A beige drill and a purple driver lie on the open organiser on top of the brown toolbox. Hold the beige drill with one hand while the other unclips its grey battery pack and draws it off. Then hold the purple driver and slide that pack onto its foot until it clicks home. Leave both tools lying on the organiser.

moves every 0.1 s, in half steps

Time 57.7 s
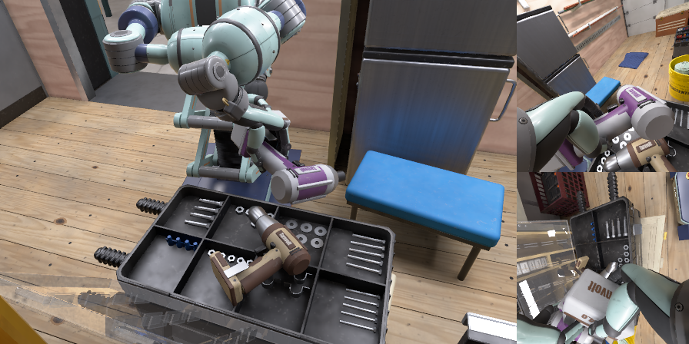C540 R496607415539502408469595489068t515509625i521592627m504592625r487592621e411580479 L497608389501599486418493443019t516470623i523433626m504438624r488438621e507559460

R508498488 L502490516
R510498484
R510496480 Lt504464483i499524490m500510496r500504499
R510496476
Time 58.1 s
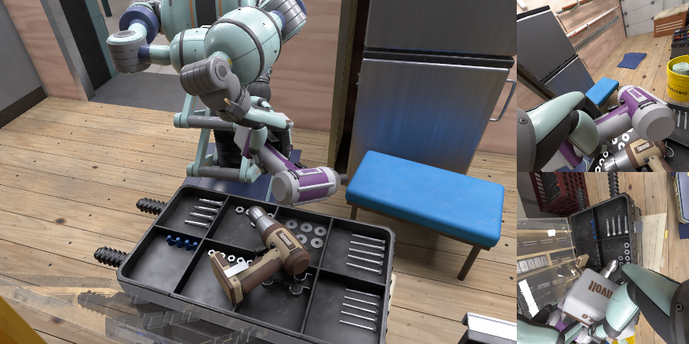C540 R498607413539502408469595489068t515508625i521592627m504592625r487592621e413581480 L499608387501599485417492444019t516470623i521434626m504438624r489438621e508559460

hold
hold
R498492494
R492490506
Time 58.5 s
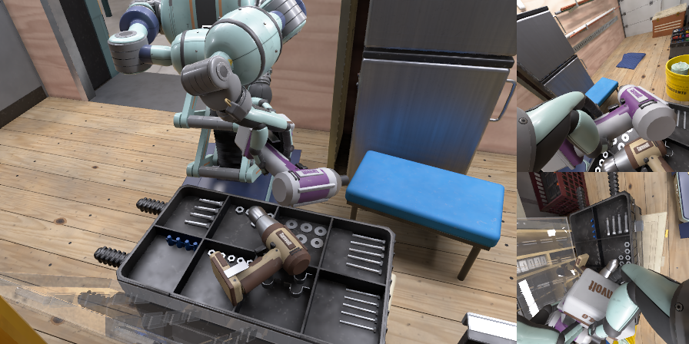C540 R498607413539502408469595489068t515508625i521592627m504592625r487592621e413581480 L499609387501599485417492445019t517470623i522434626m504438625r490438621e508559460

R488490512
R488490516
R492492516
R494494516
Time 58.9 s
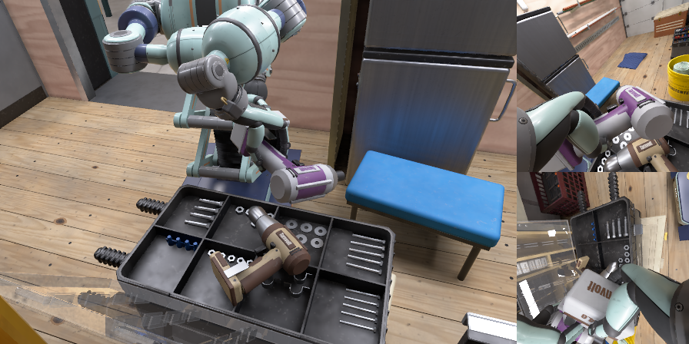C540 R496607415539502408469594489068t515509625i521592627m504592625r487592621e410580479 L497608389501599486417493444019t516469623i521433626m503438625r489438621e508558460

R496494514
hold
hold
R502496508t502535493i499485501m501488499r500494500
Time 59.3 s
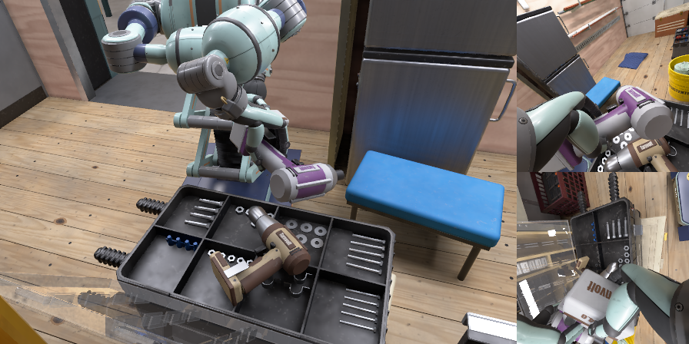C540 R496606415539502408469594489068t515509625i521592627m504592625r487592621e410580479 L497608389501599486418493444019t516469623i521433626m503438625r488438621e508558460

R504498504t501514499i500495501m500495500r500498500
Rt500499500i500501500m500501500r500501500
R500496506
Rm500501500r500501500
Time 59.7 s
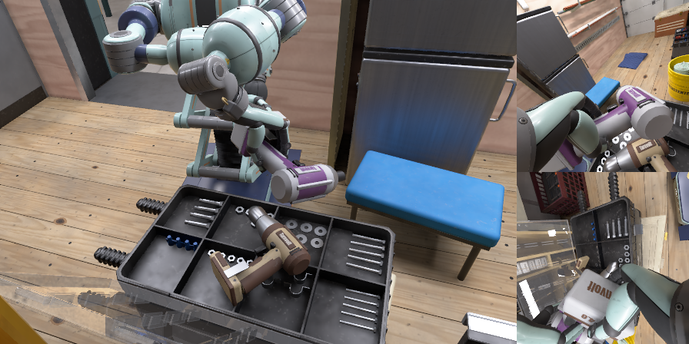C540 R496607415539502408469594489073t515506625i521595626m503594625r487594621e410580479 L497608389501599485418493444019t516469623i521433626m503438625r489438621e508558460

R500496510t501500500i500499501r500501500
R494496522t500498500i500501501m500502500r500502500
R486494536t500494499i500504500m500506500r500506500
R481494556t500490499i499506498m500509500r500508500
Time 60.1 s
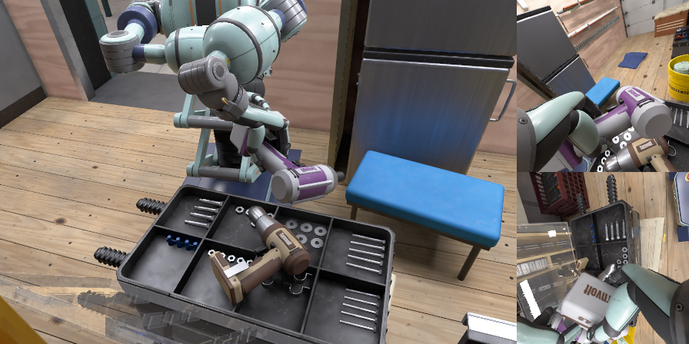C540 R494606420539501408469594489082t515502624i522602626m503598625r487599621e409580479 L497608389501599485418492444019t516469623i521433626m503438625r489438621e508558460

R477494568t500487500i499506498m500510500r500509500
R477496562t500489500i499506498
R481496550t500492499i500504499r501503500
R486498530m501501500 Lt502467485i499527490r500505498
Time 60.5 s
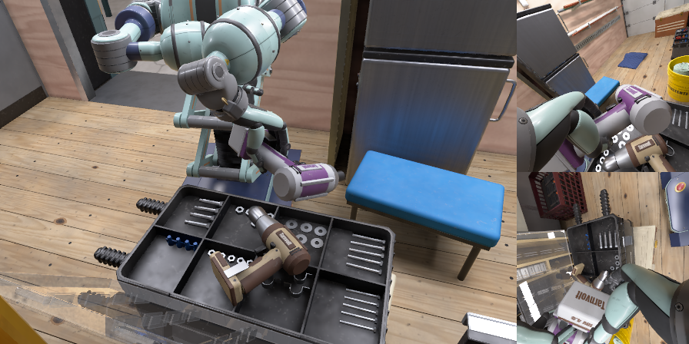C540 R490606431539502408469594489096t515488623i521606624m503606625r487607621e404580479 L497609388501599484418492443018t518468623i521432626m503438625r488438621e508558460

hold
hold
hold
hold
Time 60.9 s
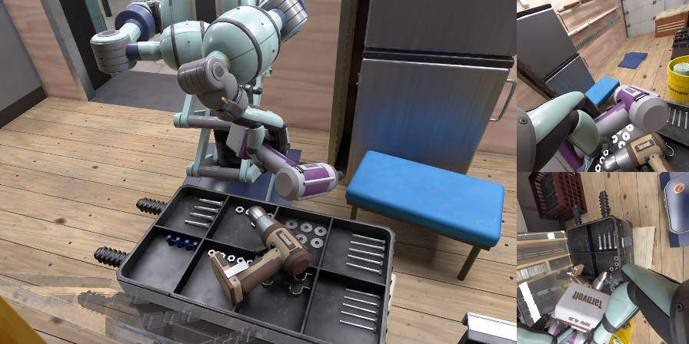C540 R489606431539502408469594489096t515488623i521606624m504607625r488607621e403580479 L497609388501599484418492443018t518468623i519432626m503438625r488440621e508558460

hold
L514492514502506494500t500467485m501510495
L522500514502514492500
L532504516502522490500
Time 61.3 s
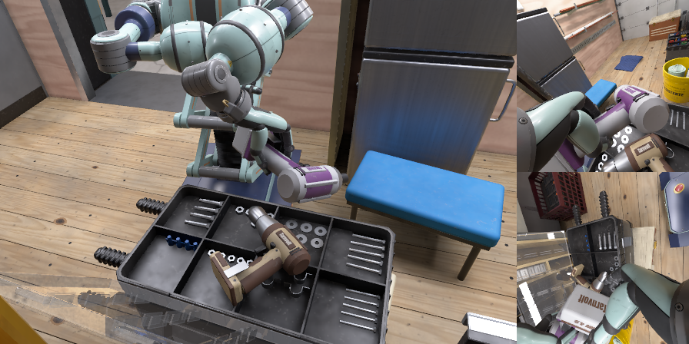C540 R489606431539502408469594489096t515487623i521606624m504607625r488607621e403580479 L500610389503599483414494449018t518468623i519432626m503438625r488440621e512557460

L536506514500528490500
L540508511500532488500t502466484i501526490
L540510509500534486500
L540508509502534486500
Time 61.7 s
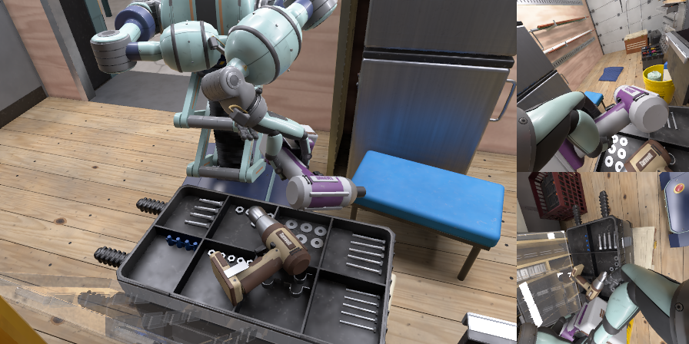C540 R489606431539502408469594489096t515487623i521606624m504607625r488607621e403580479 L509615389506598480404500472018t519468623i519432626m503438625r488440621e524552462

L542508511502534486500
L542510511500534486500e542518499
L540510511500534486500e546528499
L540512509502534488500e544528501
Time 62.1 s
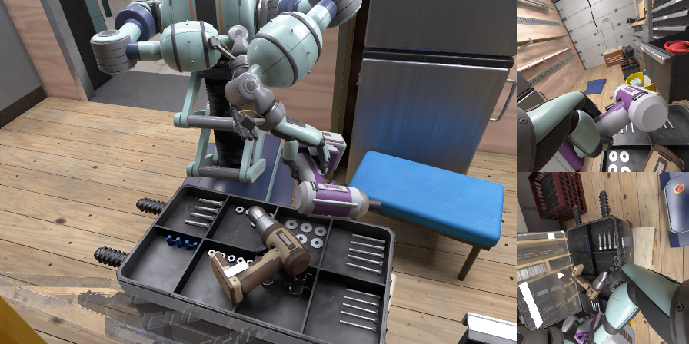C540 R489606431539502408469594489096t515487623i521606624m504607625r488607621e403580479 L518621390508597478400507498018t519468623i519432626m503438625r488440621e538553465

L540510509502534486500e542528503
L540508509500534486500e546532505
L540508509500534486500e544532507
L540510509500534486500e546532511
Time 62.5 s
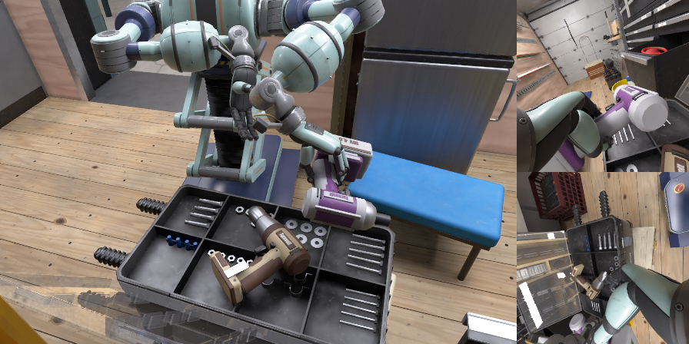C540 R489606431539502408469594489096t515487623i521606624m504607625r488607621e403580479 L527626391509597476404515523018t519468623i519432626m503438625r488440621e552558468

L540510509498536486500e546534513
L540510509498536486500e546534517
L540508509498534486500e544542517
L538510508498534486500e544542521
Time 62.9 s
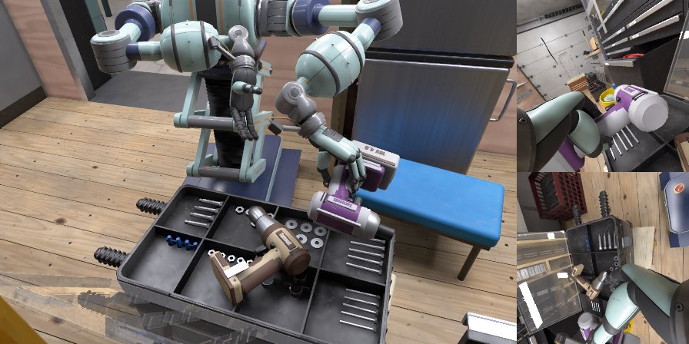C540 R489606431539502408469594489096t515487623i521606624m504607625r488607621e403580479 L537631392509596473415522547018t519468623i519432626m503438625r488440621e567566475

L536512506496534486500e540538523
L532518502496534486500e532540520
L526524498496534486500
L518530492496530488500
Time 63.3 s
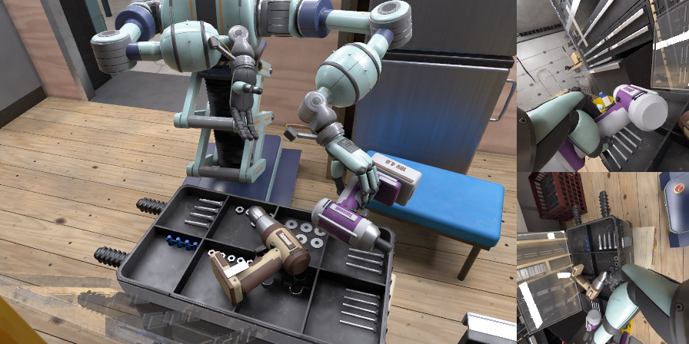C540 R489606431539502408469594489096t515487623i521606624m504607625r488607621e403580479 L543639390509595469431528567018t519468623i519432626m503438625r488440621e577575482

L510532490496528488500
L506528490496522490500
L502520492496516492500
L500502498496510494500
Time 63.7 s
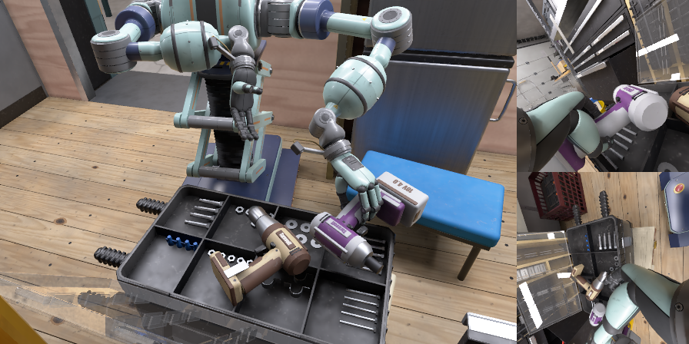C540 R489606431539502408469594489096t515487623i521606624m504607625r488607621e403580479 L545648387508594467443531576018t519468623i519432626m503438625r488440621e579579483

hold
hold
hold
L500486504
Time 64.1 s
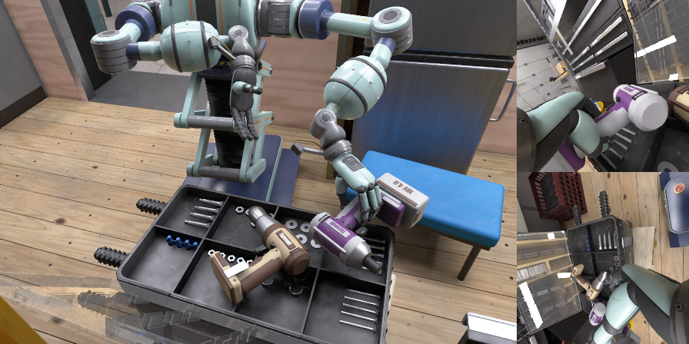C540 R489606431539502408469594489096t515487623i521606624m504607625r488607621e403580479 L545648387508594467444532577018t519468623i519432626m503438625r488440621e579579483

hold
L498484504496500496500
hold
L498484506
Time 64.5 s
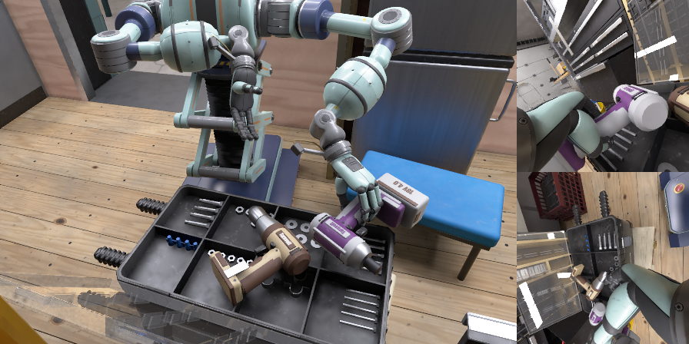C540 R489606431539502408469594489096t515487623i521606624m504607625r488607621e403580479 L545648387508594466444532577018t519468623i519432626m503438625r488440621e579579483

hold
hold
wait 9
L500494502496502494500
L502504498496502492500
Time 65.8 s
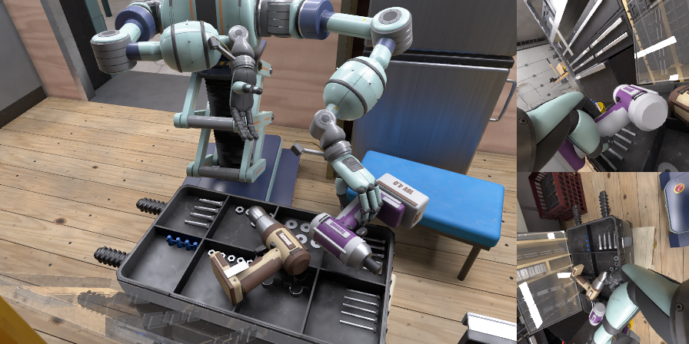C540 R489606431539502408469594489096t515487623i521606624m504607625r488607621e403580479 L545649387509594466445533577018t519468623i519432626m503439625r488440621e579580483

L502512496496504492500
L502514494496504490500
L502512498
L500508502
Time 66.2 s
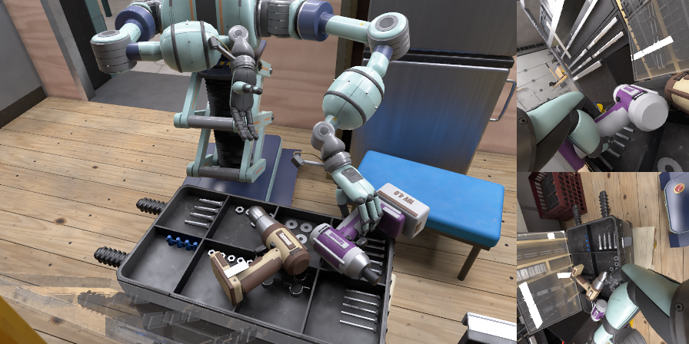C540 R489606431539502408469594489096t515487623i521606624m504607625r488607621e403580479 L546655385512593465448536578018t519468623i519432626m503439625r488440621e577582481

L498502504496500496500
L498498506
hold
L500492506
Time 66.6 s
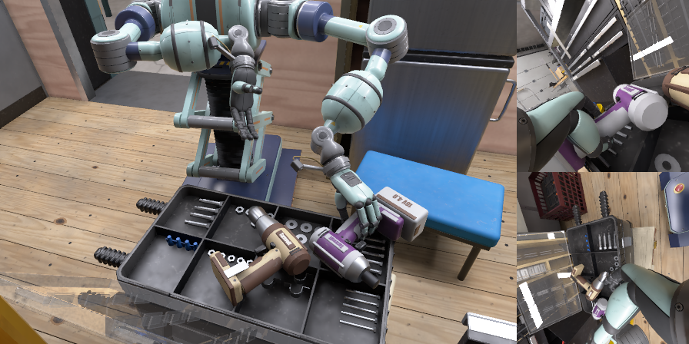C540 R489606431539502408469594489096t515487623i521606624m504607625r488607621e403580479 L545657384512593464448537577017t519468623i519432626m503439625r488440621e576583480

hold
hold
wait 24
L500494504t500473489i501521493m501507497r500503499
L500504502500500500500t500489497i501508498m500503499r500501500
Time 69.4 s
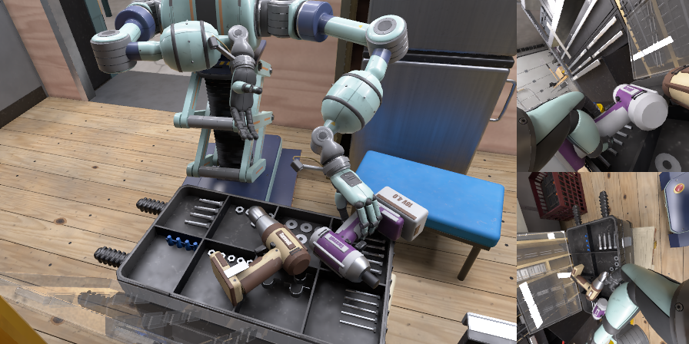C540 R489606431539502408469594489096t515487623i521606624m504607625r488607621e403580479 L546657385512593464448537577017t519468623i520432626m504439625r488440621e576583480

Lt500501500i499500500m500499500r500499500
L500504504i499499500
Lt500501500m500499500r500499500
L500504504500500500500i501500500m500499500r500499500
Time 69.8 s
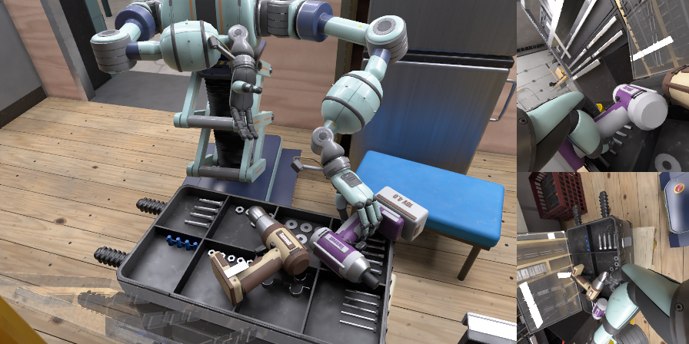C540 R489606432539502408469594489096t515487623i521606624m504607625r488607621e403580479 L546657384512593464448537577021t519470623i519430626m503437625r488438621e576583480

Lt500502500i500498500m500497500r500497500
L500500506t499506501i500495500m500492500r500493500
L498484512t497511501i501491499m500489500r500487500
L496466516t497513501i502489499m500488500r501482500
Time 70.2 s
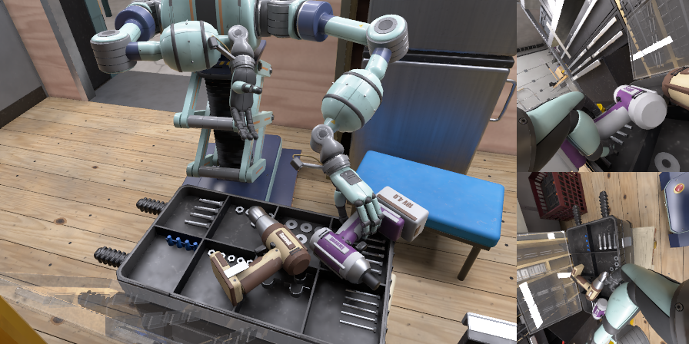C540 R489606431539502408469594489096t515487623i521606624m504607625r488607621e403580479 L545655386512593465448536578038t518478624i520422625m503427625r488427621e576583481

L492446522t497513501i502489499m501488500r500483500
L490432530t498512501i501490500m501487500r500489500
L490426538t499510500i500494500m501489500r500494500
L491426548i500499501m500496500r500498500e512476518
